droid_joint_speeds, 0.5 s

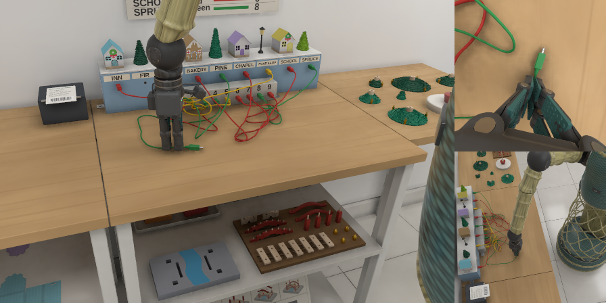R joints 123 0 -1 100 2 -23 149, 742 -238 819, -1 -1 -100, -48 88 0, 3. Torso joints 680. Camera 226 452 1299, 40 -76 -51, -88 -48 2

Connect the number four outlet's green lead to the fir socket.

[-0.01, -0.07, 0.02, -0.03, 0.04, -0.02, 0.03, 1.00, 0.000]
